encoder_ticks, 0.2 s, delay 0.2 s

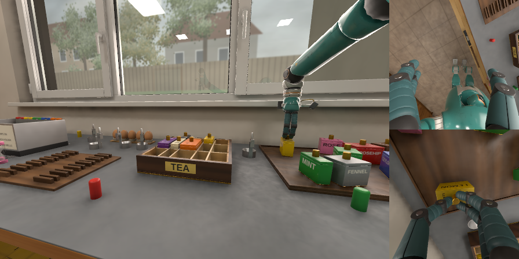R joints 50 116 -70 62 -45 70 28, 295 -743 91, 0 4 -100, -31 95 4, 4, tips 0 -11 145, 12 11 146, -12 10 146. L joints 142 58 -76 75 -61 115 -34, 486 145 416, 0 0 -100, 0 -100 0, 126, tips 0 75 145, 12 -74 147, -12 -74 147. Torso joints 415. Base. Head -46 9. Camera 165 -67 204, 69 -71 -16, -72 -70 0
2614,3363,1248,2757,1537,2848,2370,4,0,-11,145,12,11,146,-12,10,146,3662,2703,1189,2900,1348,3359,1661,126,0,75,145,12,-74,147,-12,-74,147,415,0,0,2048,1526,2153

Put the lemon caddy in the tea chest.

2630,3406,1313,2736,1508,2945,2380,0,0,-4,143,12,6,144,-12,5,145,3662,2704,1189,2900,1348,3359,1661,126,0,75,145,12,-74,147,-12,-74,147,415,0,0,2048,1526,2153
